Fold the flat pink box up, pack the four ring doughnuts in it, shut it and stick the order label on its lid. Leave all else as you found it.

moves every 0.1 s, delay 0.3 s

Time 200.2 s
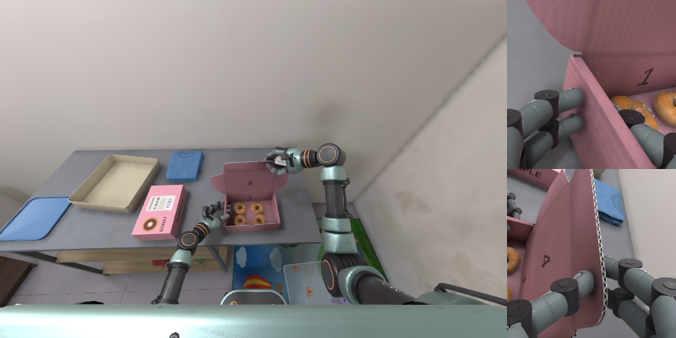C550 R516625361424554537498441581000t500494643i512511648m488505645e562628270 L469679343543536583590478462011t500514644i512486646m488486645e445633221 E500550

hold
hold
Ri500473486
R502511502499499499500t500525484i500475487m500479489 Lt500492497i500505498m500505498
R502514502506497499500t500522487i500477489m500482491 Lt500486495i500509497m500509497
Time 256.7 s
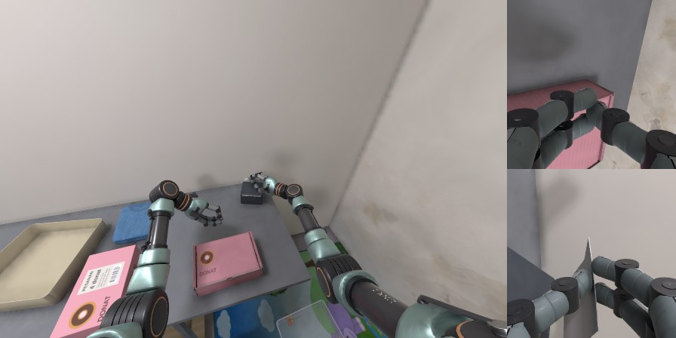C536 R500636412425519564502405531000t500493646i512508647m488506646e558622297 L466643358566574514569433526000t500505645i512496647m488496646e443617274 E486536

hold
hold
hold
hold
hold
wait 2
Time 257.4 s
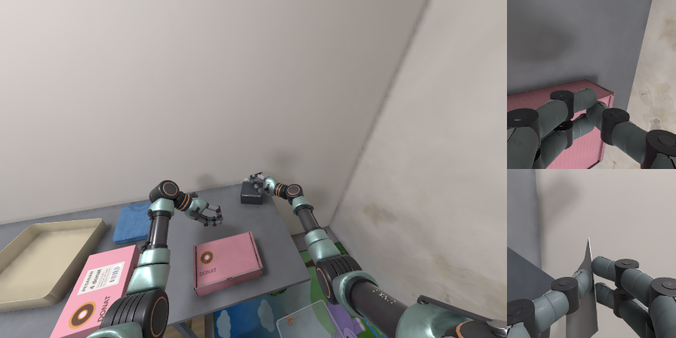C536 R500636412425519564502405531000t500493646i512508647m488506646e559622297 L466643358566574514569433526000t500505645i512496647m488496646e443617274 E486536

hold
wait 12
L500503500511513500500
L498505499522526499500
L496507498528532497500
L494508496530531496500
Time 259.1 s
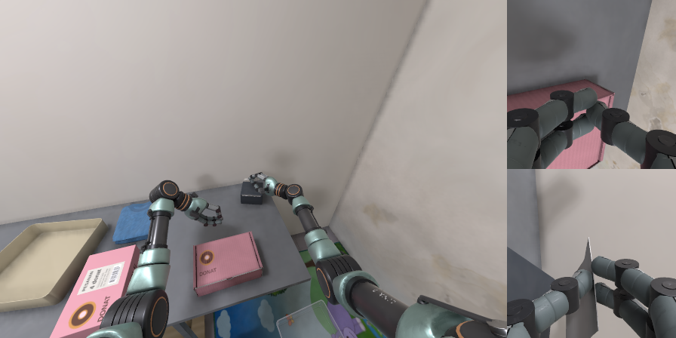C536 R500636412425519564502405531000t500493646i512508647m488506646e559622297 L466643358566574514569433526000t500505645i512496647m488496646e443617274 E486536

L493509494530529495500
L492510492532529494500
L491510491532528494500
L491511489533527494500
L490513488534525494500
